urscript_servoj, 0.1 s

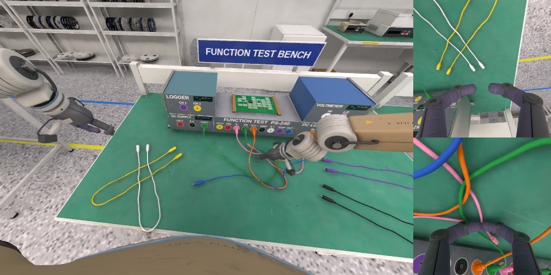R joints 96 36 -125 107 -36 -23 38, 459 -211 851, 42 19 -89, -42 91 0, 0, tips 0 -7 130, 0 5 131. L joints 143 62 -129 128 -73 9 56, 367 373 1043, 29 -3 -96, 10 99 0, 19, tips 0 18 130, 0 -17 130. Torso joints 517. Base. Camera 96 9 1382, 64 6 -77, 10 -99 0
servoj([1.6700, 0.6267, -2.1852, 1.8601, -0.6308, -0.4055, 0.6599]) # right
rq_move(255) # right
set_thumb([0.000, -0.007, 0.130]) # right
set_index([0.000, 0.005, 0.131]) # right
servoj([2.4929, 1.0838, -2.2432, 2.2272, -1.2815, 0.1562, 0.9760]) # left
rq_move(217) # left
set_thumb([0.000, 0.018, 0.130]) # left
set_index([0.000, -0.017, 0.130]) # left
set_torso([0.517])
set_base([0.000, 0.000, 0.0000])

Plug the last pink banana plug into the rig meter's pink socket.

servoj([1.6756, 0.6319, -2.1833, 1.8755, -0.6392, -0.4079, 0.6685]) # right
set_thumb([0.000, 0.011, 0.115]) # right
set_index([0.000, -0.023, 0.106]) # right
set_index([0.000, -0.017, 0.131]) # left
set_base([0.000, 0.000, -0.0002])
